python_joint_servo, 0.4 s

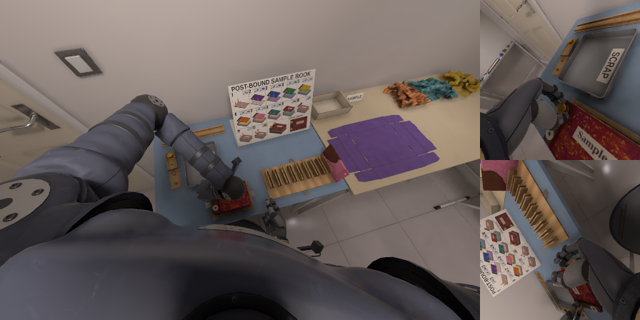R joints 6 41 -97 121 122 74 63, 264 -62 125, 82 58 3, 26 -33 -91, 16, tips 15 32 125, 24 62 125, 7 63 126, -9 40 66, -21 39 59. L joints 66 20 -127 119 59 -101 -158, 265 171 75, 0 0 -100, -4 -100 0, 18, tips 15 -29 124, 24 -62 125, 6 -62 125, -10 -43 56, -22 -42 51. Torso joints 844. Base. Head 13 63. Camera 112 15 735, 44 11 -89, 23 -97 0
right.servo_j([0.108, 0.724, -1.695, 2.118, 2.125, 1.283, 1.100])
right.gripper.move(0.016)
right.move_thumb(0.015, 0.032, 0.125)
right.move_index(0.024, 0.062, 0.125)
right.move_middle(0.007, 0.063, 0.126)
right.move_ring(-0.009, 0.040, 0.066)
right.move_little(-0.021, 0.039, 0.059)
left.servo_j([1.160, 0.353, -2.215, 2.072, 1.032, -1.756, -2.759])
left.gripper.move(0.018)
left.move_thumb(0.015, -0.029, 0.124)
left.move_index(0.024, -0.062, 0.125)
left.move_middle(0.006, -0.062, 0.125)
left.move_ring(-0.010, -0.043, 0.056)
left.move_little(-0.022, -0.042, 0.051)
torso.move(0.844)
base.move(0.000, 0.000, 0.000)
head.move(0.234, 1.100)

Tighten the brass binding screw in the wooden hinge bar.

right.move_middle(0.006, 0.063, 0.125)
left.servo_j([1.161, 0.354, -2.214, 2.074, 1.032, -1.757, -2.758])
left.gripper.move(0.024)
left.move_thumb(0.015, -0.025, 0.124)
left.move_index(0.024, -0.066, 0.125)
left.move_middle(0.006, -0.066, 0.126)
